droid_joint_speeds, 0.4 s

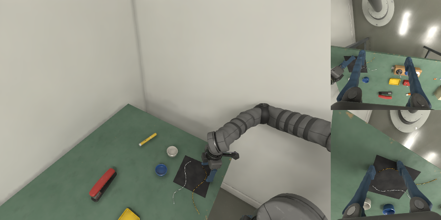R joints 53 51 -58 111 112 -123 78, 476 -265 868, 0 0 -100, -29 96 0, 70. L joints 108 25 -92 112 -107 108 -150, 414 34 1076, 0 0 -100, 39 92 0, 124. Camera 595 129 1635, 16 -70 -69, -98 -21 -1

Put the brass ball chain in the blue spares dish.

[0.04, -0.10, -0.01, -0.03, 0.03, -0.08, 0.10, 0.44, 0.00, 0.00, 0.00, 0.00, 0.00, 0.00, 0.00, 0.00]
